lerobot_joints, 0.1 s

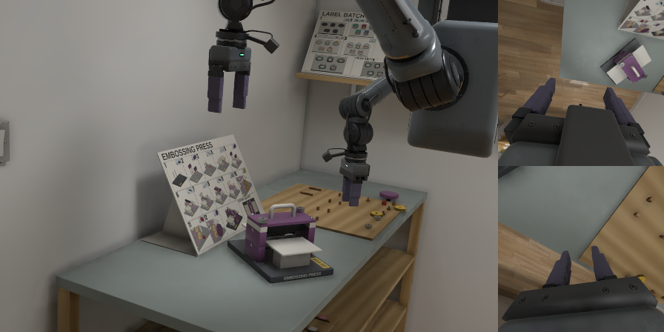R joints 94 59 -124 129 -64 -17 -68, 314 -277 977, 0 0 -100, 69 -72 -1, 40. L joints -23 139 33 114 -69 39 146, 432 315 1300, 0 0 -100, 0 -100 0, 94. Torso joints 630. Base. Camera -181 1391 1459, 44 -87 -23, -88 -47 8
{"right_j1.pos": 93.6, "right_j2.pos": 58.8, "right_j3.pos": -123.9, "right_j4.pos": 129.1, "right_j5.pos": -63.9, "right_j6.pos": -17.0, "right_j7.pos": -68.1, "right_grip.pos": 43, "left_j1.pos": -23.3, "left_j2.pos": 138.7, "left_j3.pos": 33.5, "left_j4.pos": 113.8, "left_j5.pos": -69.2, "left_j6.pos": 39.3, "left_j7.pos": 145.8, "left_grip.pos": 100, "t1.pos": 630.3, "forward.pos": 0.0, "left.pos": 0.0, "turn_left.pos": 0.0}

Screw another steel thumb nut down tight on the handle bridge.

{"right_j1.pos": 90.5, "right_j2.pos": 70.9, "right_j3.pos": -123.6, "right_j4.pos": 127.7, "right_j5.pos": -62.7, "right_j6.pos": -19.1, "right_j7.pos": -99.3, "right_grip.pos": 43, "left_j1.pos": -23.1, "left_j2.pos": 138.9, "left_j3.pos": 33.5, "left_j4.pos": 113.7, "left_j5.pos": -69.4, "left_j6.pos": 39.6, "left_j7.pos": 145.6, "left_grip.pos": 100, "t1.pos": 628.0, "forward.pos": 0.1, "left.pos": -0.1, "turn_left.pos": 0.0}
